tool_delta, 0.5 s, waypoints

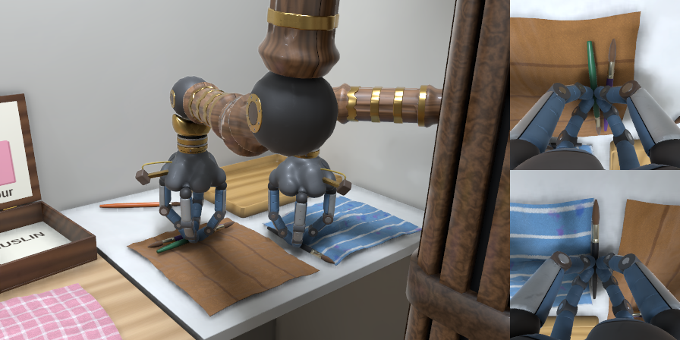R 106 494 1022, 0 100 0, -100 0 9, 7, tips 0 -13 177, 13 4 177, 3 13 177, -13 -3 177. L -112 491 1022, 0 100 0, -99 0 13, 6, tips 0 12 175, 13 -4 176, 2 -13 176, -12 5 176. Camera 516, 1 32 95, 100 -3 0

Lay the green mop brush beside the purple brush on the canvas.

R500499505500500500549t500472502i530497502m497531502r477503501 L500500500500500500502t500501500i501500500m500499500r499500500
